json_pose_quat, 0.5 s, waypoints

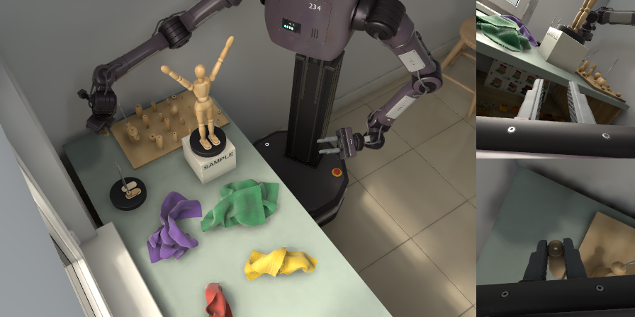R 550 -574 861, 0 -38 -93, -100 0 0, 19. L 192 149 772, 64 -76 12, -72 -54 43, 30. Base. Camera 1274 391 2207, -51 -28 -82, -46 89 -2
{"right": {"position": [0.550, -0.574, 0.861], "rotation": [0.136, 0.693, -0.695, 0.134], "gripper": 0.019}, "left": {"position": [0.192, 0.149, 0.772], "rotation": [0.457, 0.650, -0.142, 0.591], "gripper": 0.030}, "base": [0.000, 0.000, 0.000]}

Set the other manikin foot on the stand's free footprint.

{"right": {"position": [0.615, -0.515, 0.965], "rotation": [0.099, 0.862, -0.480, 0.125], "gripper": 0.011}, "left": {"position": [0.192, 0.149, 0.773]}}
